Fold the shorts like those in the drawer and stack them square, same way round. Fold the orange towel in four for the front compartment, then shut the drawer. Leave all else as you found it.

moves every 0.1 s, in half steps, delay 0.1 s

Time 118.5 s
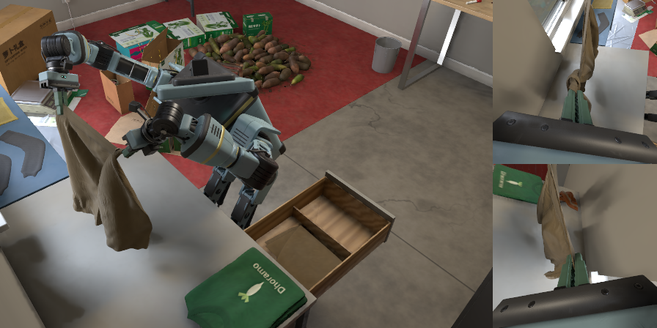C542 R357717537510576435444450433003e361717637 L418715489435574519560534572002e514723486

hold
hold
hold
hold
hold
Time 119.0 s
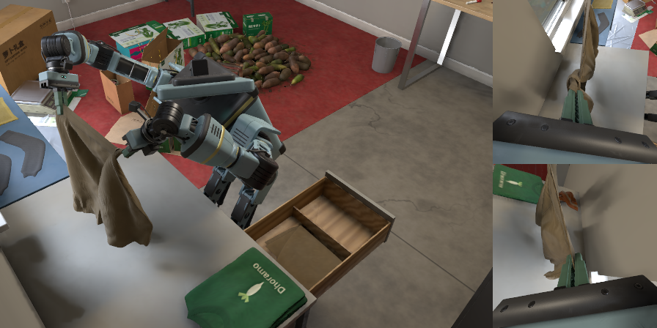C542 R357717537510576435444450433003e361717637 L418715489435574519560534572002e514723486

hold
hold
hold
hold
hold
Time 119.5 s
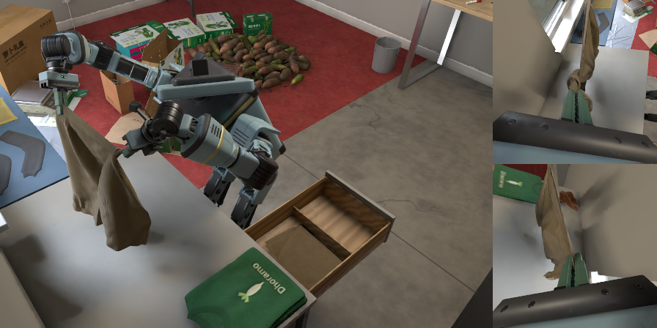C542 R357717537510576435444450433003e361717637 L418715489435574519560534572002e514723486

hold
hold
hold
hold
hold
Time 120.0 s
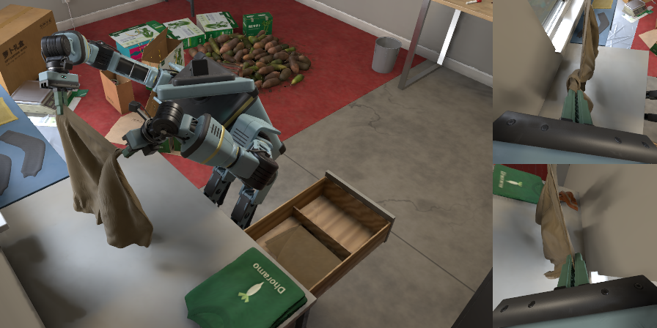C542 R357717537510576435444450433003e361717637 L418715489435574519560534572002e514723486

hold
hold
hold
hold
hold
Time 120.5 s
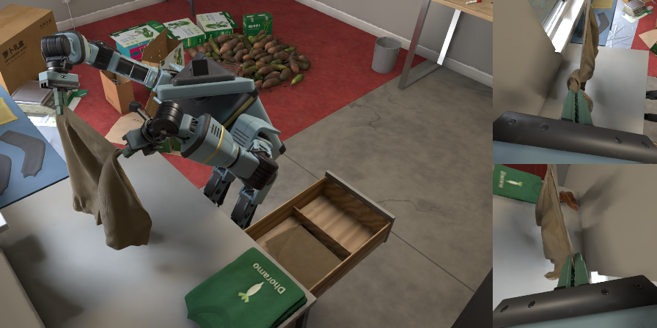C542 R357717537510576435444450433003e361717637 L418715489435574519560534572002e514723486

hold
hold
hold
hold
hold
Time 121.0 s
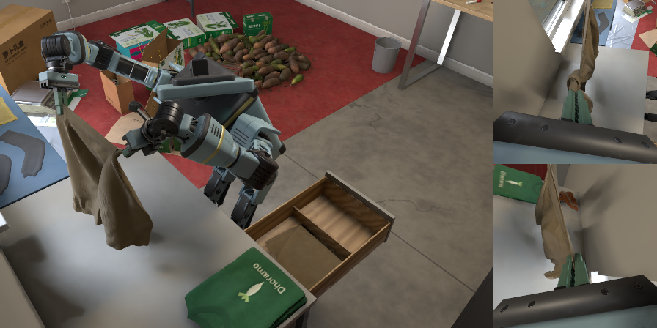C542 R357717537510576435444450433003e361717637 L418715489435574519560534572002e514723486

hold
hold
hold
hold
hold
hold
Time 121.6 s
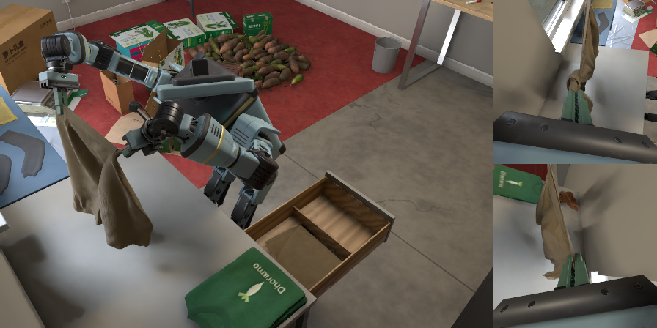C542 R357717537510576435444450433003e361717637 L418715489435574519560534572002e514723486

hold
hold
hold
hold
hold
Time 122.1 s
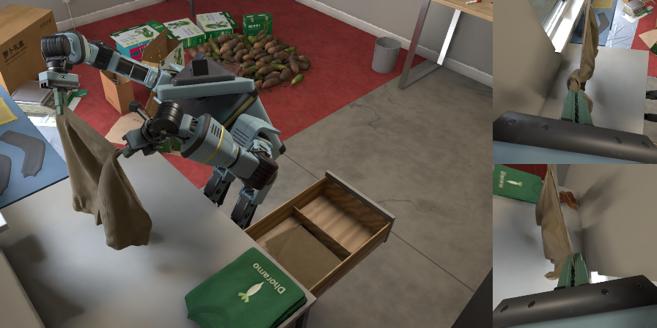C542 R357717537510576435444450433003e361717637 L418715489435574519560534572002e514723486

hold
hold
hold
hold
hold
hold
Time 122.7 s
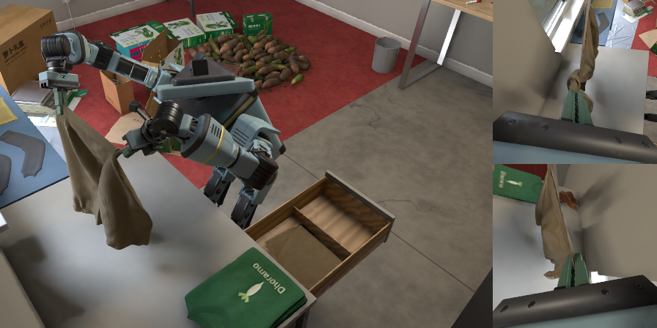C542 R357717537510576435444450433003e361717637 L418715489435574519560534572002e514723486

hold
hold
hold
hold
hold
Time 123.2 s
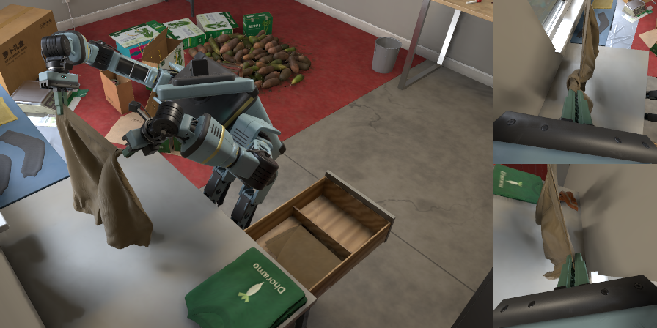C542 R357717537510576435444450433003e361717637 L418715489435574519560534572002e514723486

hold
hold
hold
hold
hold
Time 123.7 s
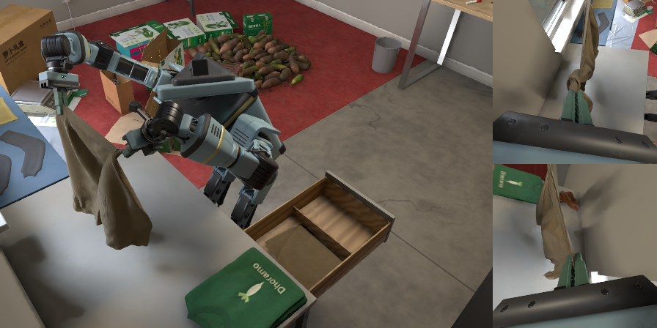C542 R357717537510576435444450433003e361717637 L418715489435574519560534572002e514723486

hold
hold
hold
L503500496
R491502494497502504500 L496500489496498501500
R480502485497502508500 L487502480491498507500
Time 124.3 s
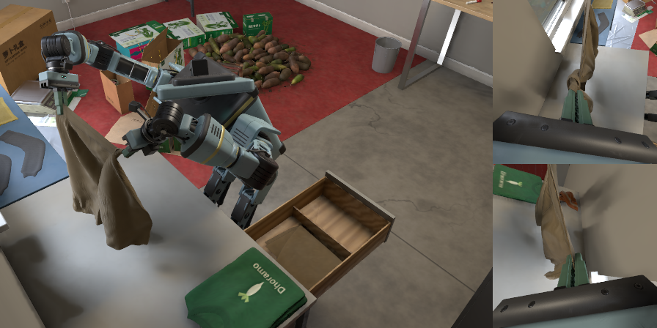C542 R357717537510576435444450433003e361717637 L418715489435574519560534572002e514723486

R470504473494504511500 L476504470488500510500
R461506463494508515500 L468506458484500514500
R450506456491510519500 L460506447479498517500
R443506448489512520500 L455506442476498521500e485520490
R440508446488512522500 L451506439474498522500
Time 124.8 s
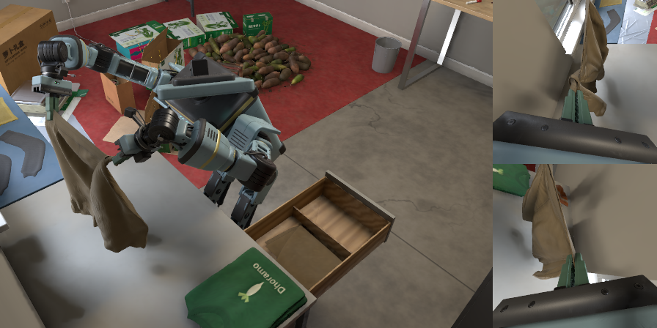C542 R349718530498573431448441438003e362718632 L410716481428569510556549567002e513724485

R440508444488512524500e510502465 L451506438474498522500
R440506446488512524500e511504467 L452506436474498522500
R439504448488514524500e512506463 L453506438474498522500
R438506447488514522500e513510456 L453506438474498524500
R439508448488512522500e515512458 L453506438474498524500
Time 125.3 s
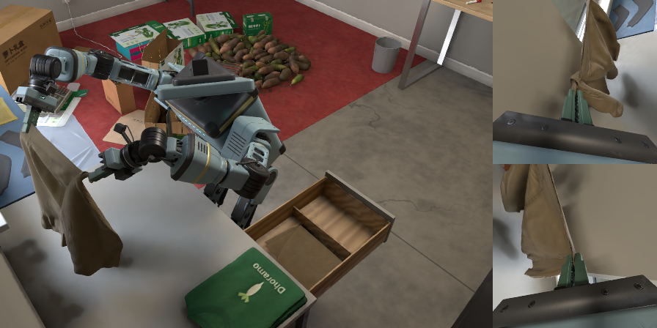C542 R334720515478564426456426450003e365719622 L397718466416554496544573552002e508730482

R445506453490512523500 L459506441476498521500
R451504462491510519500 L465502450481496517500
R462502472492508515500 L476500462486496514500
R471500481494506511500 L484500473488498510500
L495500483
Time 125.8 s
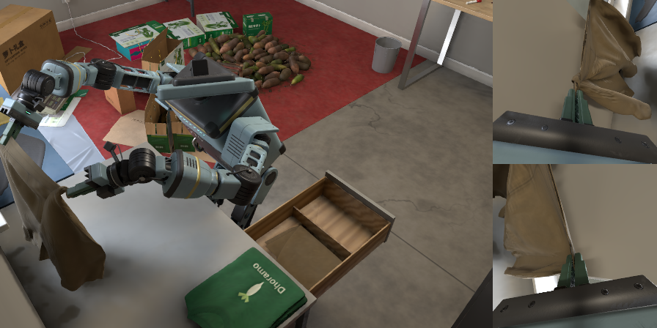C542 R322722503462553424466416459003e369723611 L386720453408538487531588537002e502735481

R490500500
R493500505498504502500
R493500505
hold
L505498495
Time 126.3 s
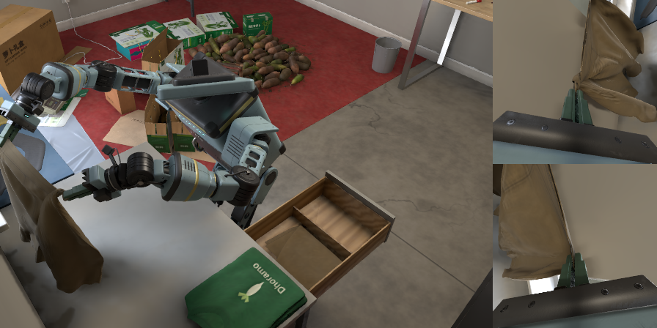C542 R321722502460550424467414461003e370724610 L385721452407535487529589534002e502736481

hold
hold
hold
hold
hold
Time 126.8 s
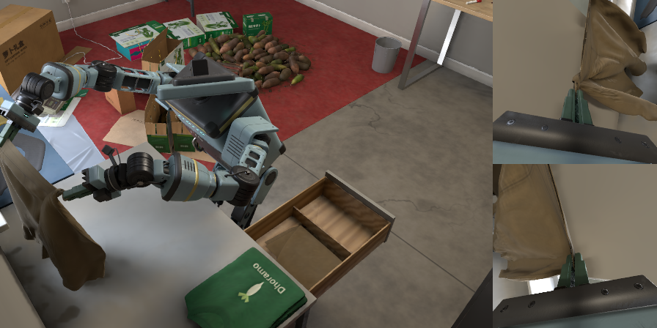C542 R321722502460550423467414461003e370724610 L385721451407535487529589534002e502736481

hold
hold
hold
hold
hold
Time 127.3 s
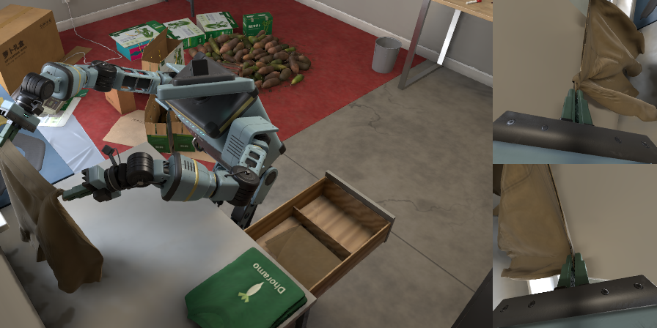C542 R321722502460550424467414461003e370724610 L385721451407535487529589534002e502736481

hold
hold
hold
hold
hold
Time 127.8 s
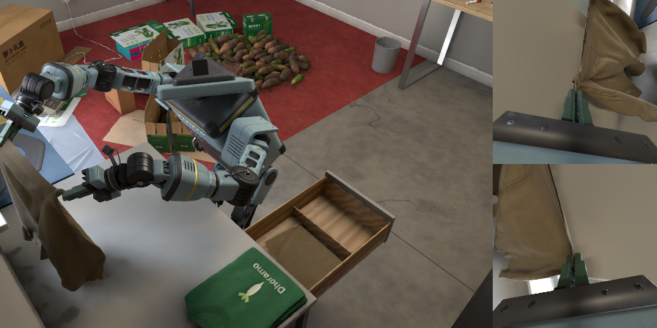C542 R321722502460550424467414461003e370724610 L385721451407535487529589534002e502736481

hold
hold
hold
hold
R499504506502502500500 L506502501
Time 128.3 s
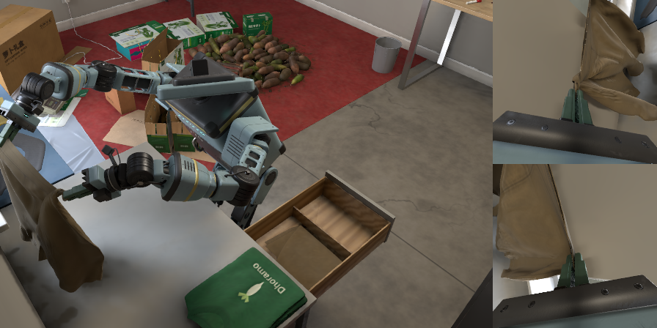C542 R321722502460550424467414461003e370724610 L385721451407535487529589534002e502736481

R505508509 L509506506502498498500
R506512513502502498500 L513510510
R508516515 L514514512504498499500
R509520520502500498500 L516518513505498497500
R511520520502500498500 L518518515505498497500
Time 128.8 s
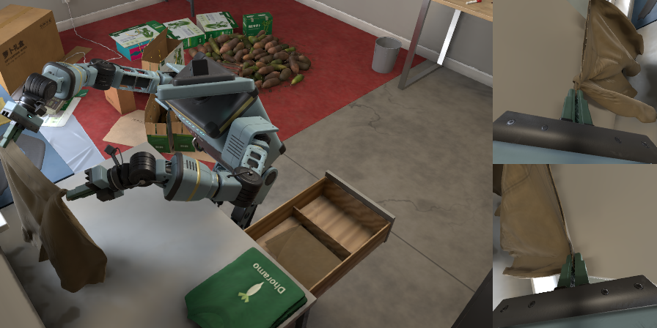C542 R323725504460552425466415459003e368723614 L386723454408536487530588536002e504737480

R515522523503500496500 L521520518505498497500
R516526525503500496500 L523522518505498495500
R518528527505500497500 L525526520507498495500
R518530529505502497500e486494536 L524528524507498495500
R520532529505502495500e488494537 L526532524507498493500
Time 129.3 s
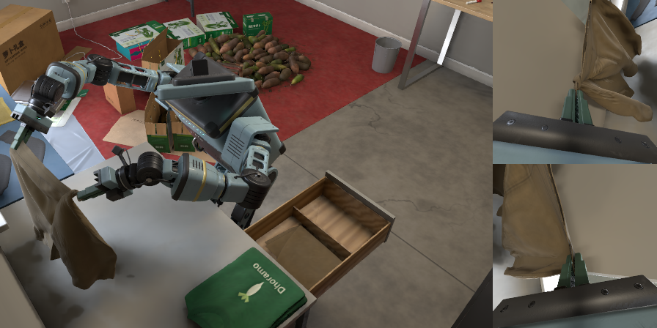C542 R327731509462555426465417457003e363724622 L391729459409541488533586540002e511738480

R523534532505500495500 L528532527507498493500
R525540534507500495500 L530538529507498493500
R525544536507500495500 L531540531508498491500
R528548539507500493500 L533544534510498489500e529512498
R530552541509500491500 L535550536510498487500e527516498
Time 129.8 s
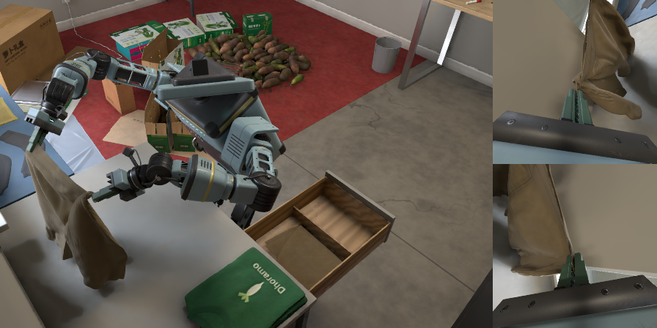C542 R334740517465560428461421453003e359724632 L398738467412547490538581545002e519740479

R530558543511502492500 L537556536508496487500
R532562544511502492500e488508535 L537560536508496485500
R533562544512500490500e491504533 L538558539511496483500
R532562544512500490500 L538560539511496483500
R532564544512500490500 L536564538509496483500
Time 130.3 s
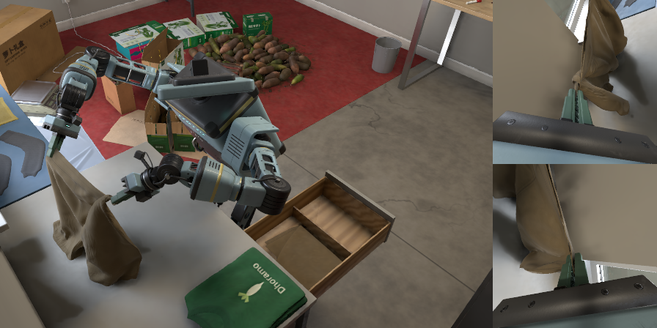C542 R343755527469568434456428446003e356726641 L406753477418557492546572552002e526743479

R533566544512502490500 L536562538509496483500
R533566546514502490500 L536562538509496481500
R533566546514500490500e492510523 L538562539509496481500e514516502
R533564544512500490500 L538562539509496483500
R533564544512502490500 L538562539511496483500
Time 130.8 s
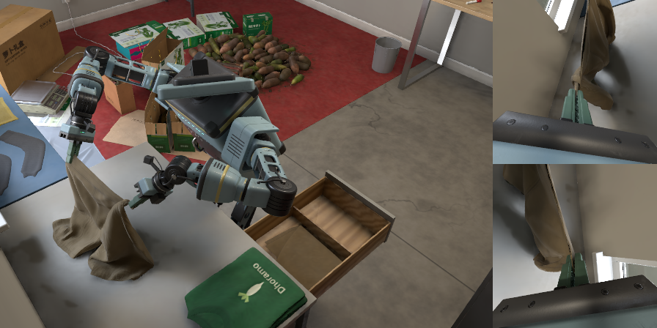C542 R352771538476577441450438440003e353729647 L415769488428569495554561558002e531745479

R533566544514502490500 L536560538509496483500
R533564544514500490500 L536562538509496481500
R533564546512500490500e495512519 L538562539509496481500
R535564546512500490500 L538562539509496483500
R535562544512500490500 L538562539509494483500
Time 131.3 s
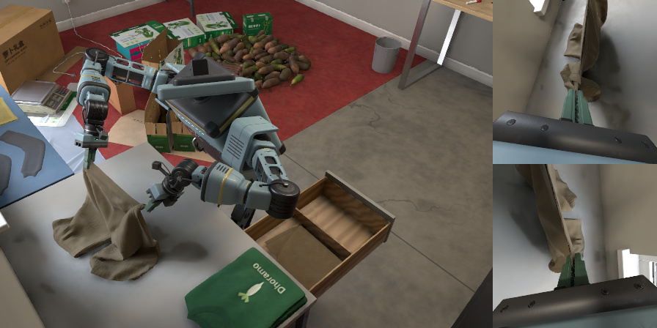C542 R361787549483584449445449434003e352733652 L425785498438579499560548564002e534748479

R533564544514502490500 L536562538509494481500
R533564544514502490500 L536562538509496481500e494516497
R535564546514500490500 L536562538509496483500
R535564546512500490500 L538562539509496483500
R535564544511500492500e495518505 L538562541509496483500e492500499
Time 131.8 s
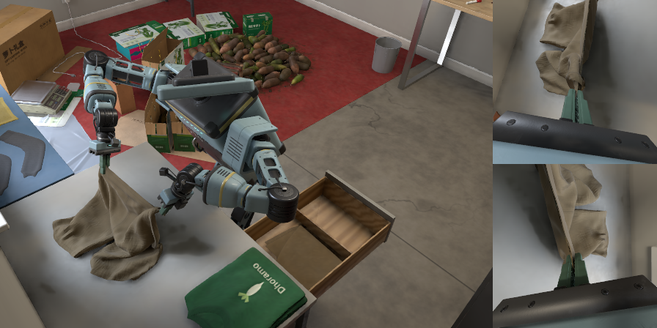C542 R371803560490590458441461429003e350739654 L434801509450586504564534569002e534752479

R535564544514500490500e496516501 L536562540509496481500
R535564546514500490500 L536560538509496481500
R533562544512502490500 L536560538509496483500e483500495
R534560542512502490500 L534558538509496483500e478498498
R534556542511500492500 L533556536509496483500e476504496
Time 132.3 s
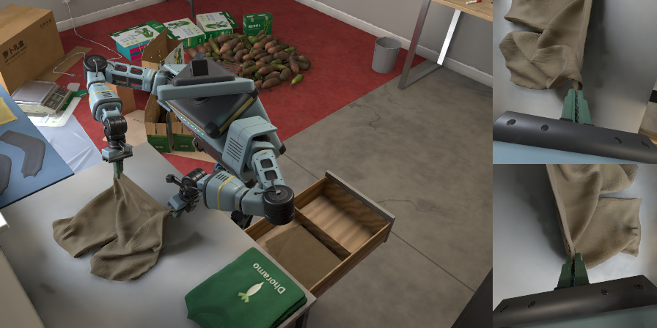C542 R380819571498594467438473426003e348744655 L443817520462592510566519573002e531753478

R532554540511500492500 L533554534506496485500e476504496
R529552537509500491500 L531550533506496487500e474498496
R527548535509500491500 L529546531506496487500e474498496
R527546535509500493500 L526544528506498487500e472502496
R526540530509500493500 L524538526506498487500e466498499
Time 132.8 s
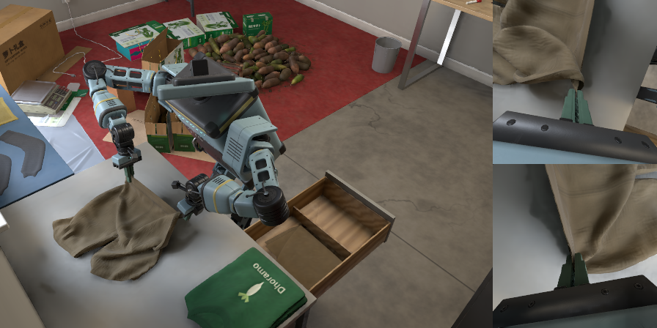C542 R387833580505597475437484424003e347751655 L451830529473595515566507575002e525753477

R524540528507500493500 L524538524506496487500e470500497
R522536526507500493500 L521534522506496491500e472500500
R520530526507500495500 L521532522504498490500e470494497
R519528523507500495500 L519528519504498490500
R515526521505500497500 L516524515503498492500
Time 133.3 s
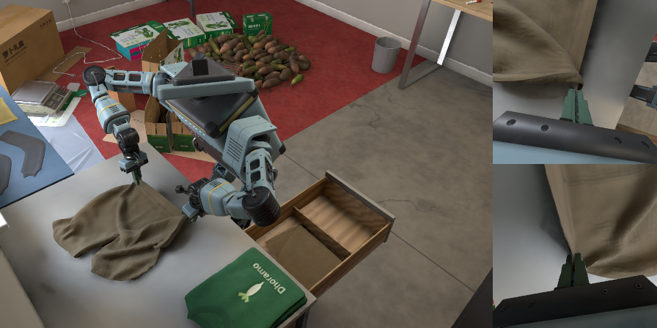C542 R393842587510598481436491423003e347756654 L456840535481596519565497576002e517753476

R515524519505500497500 L516524513503498492500
R514520516505502497500 L514520512503498492500
R512516514505500497500 L511516510e480498501
R508512511505500497500 L507510505e484494501
Le494498501
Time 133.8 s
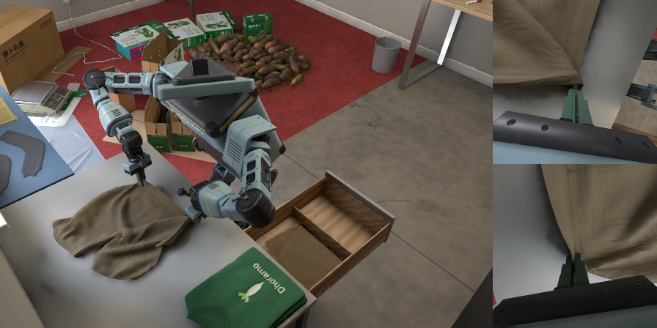C542 R396847590512598483436495423003e347759654 L459845539485596522564492577002e513755476

hold
hold
L502502500
hold
hold
R503500505 L502496500
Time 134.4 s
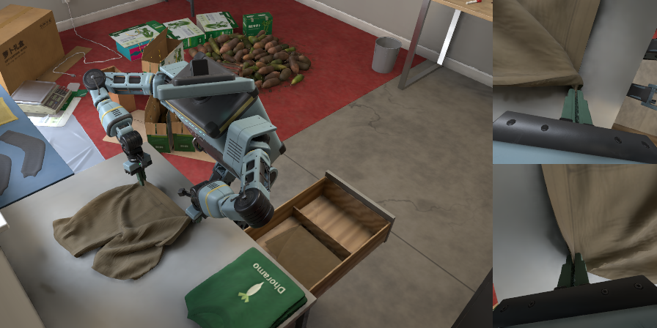C542 R396847590512598484436496423003e347760654 L459845539486597522564492577002e513755476

R503494505 L502492500
R503488505 L502490498501500496500
R503484505 L500490498
L500494498
R502496502
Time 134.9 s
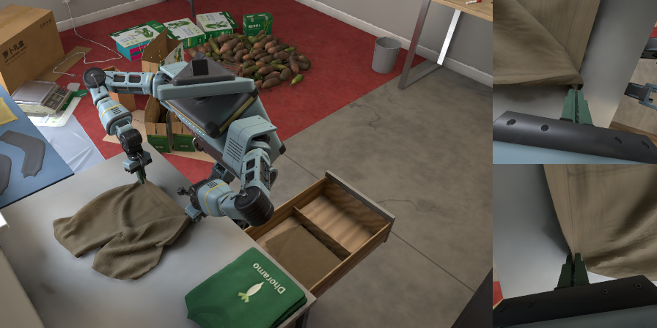C542 R396844591513598485436496423003e347758655 L459843539487597522564491576002e513753476

hold
L502500500
B499500500
B490499500
B475497500
B461495500
B454493500
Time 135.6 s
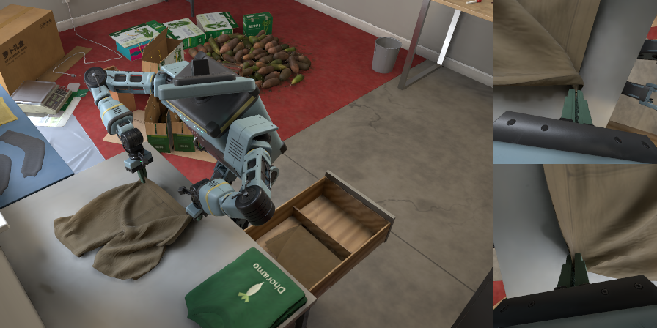C542 R399845593513598485436497423003e350758658 L461844541487597523564491576002e516753480

B457494500
B468496500
B485498500
hold
hold
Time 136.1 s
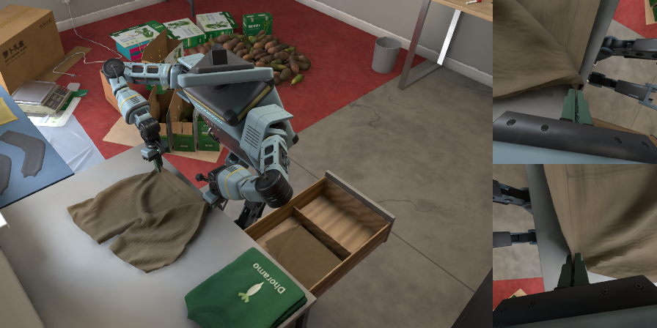C542 R412844609512598484436496423003e362758673 L475843557486597522564492577002e528753494

hold
hold
hold
hold
hold
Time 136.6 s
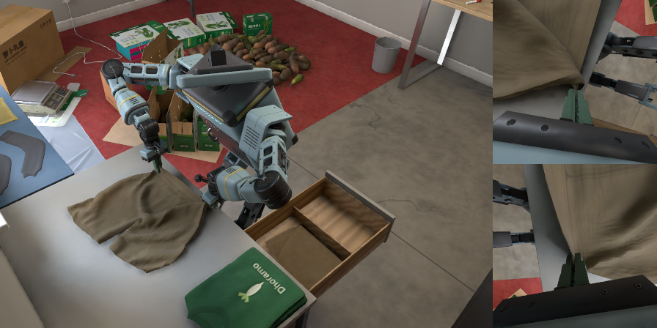C542 R411844608513598485436496423003e361758672 L474843556487597522564491576002e527753494

R500500500500500500540 L500500500500500500540
R500500500500500500540 L500500500500500500540
R500500500500500500532 L500500500500500500537
hold
hold
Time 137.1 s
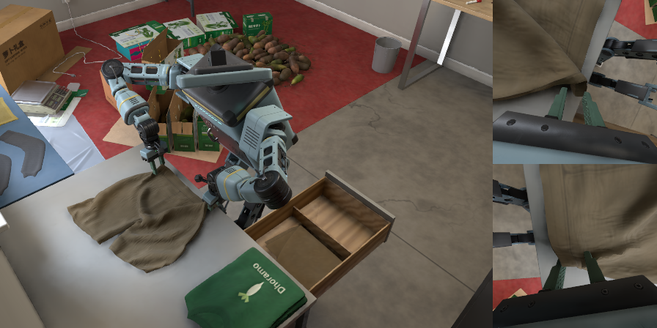C542 R411844608513598485436496423042e361758672 L474843556487597522564491576037e528753494

hold
hold
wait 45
R498488500500504500500 L500496500500500498500
R498476502502508500500 L500490498503500496500
R498464502502510498500 L501484496505500497500
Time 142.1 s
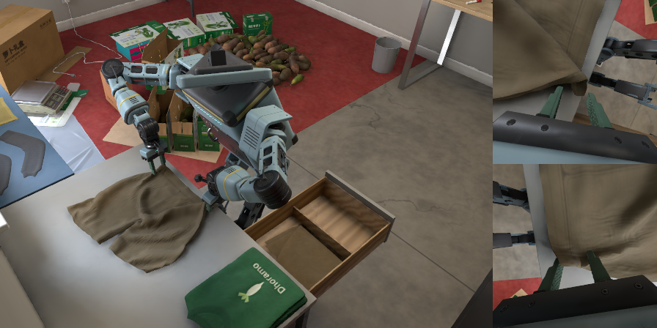C542 R411842608512598485435496424045e361757672 L474843556488597522564490576045e527752494

R498458502504512499500 L501484494505500497500
R496452501504516499500 L499480494505500495500
R494450499504518499500 L499478492505502493500
R492450497504522499500 L499474492507502493500
R493450495504524499500e504466503 L502472490507500493500
